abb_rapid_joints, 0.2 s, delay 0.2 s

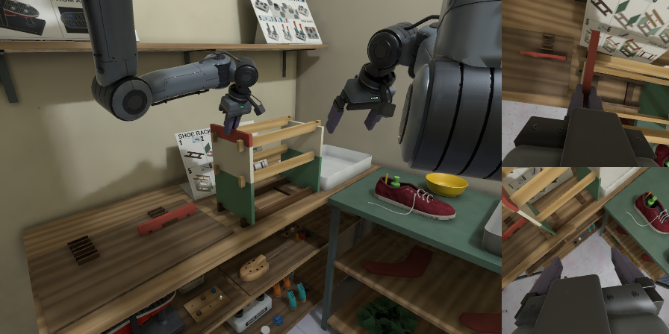R joints -29 -5 5 136 -59 -69 25, 329 -135 406, 49 28 -83, 50 -87 0, 94. L joints 7 18 -21 102 -42 -100 121, 456 243 341, 23 38 -90, 86 -51 0, 13. Torso joints 779. Base. Camera -380 -121 565, 88 31 -37, 32 -95 -3
T_ROB_R: MoveAbsJ [-28.9,-4.7,4.8,136.4,-58.7,-69.0,24.6], vmax, fine, tool0;
T_ROB_R: g_MoveTo 94.0;
T_ROB_L: MoveAbsJ [7.1,17.6,-20.7,102.3,-41.5,-100.4,120.5], vmax, fine, tool0;
T_ROB_L: g_MoveTo 13.0;
Set_torso [779.0];
Set_base [0.0,0.0,0.0];

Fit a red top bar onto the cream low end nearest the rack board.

T_ROB_R: MoveAbsJ [-28.9,-4.7,4.9,136.4,-58.9,-69.0,24.7], vmax, fine, tool0;
T_ROB_L: MoveAbsJ [7.2,17.7,-20.9,102.1,-41.4,-100.4,120.8], vmax, fine, tool0;
T_ROB_L: g_MoveTo 37.3;
Set_base [0.1,-0.1,0.0];
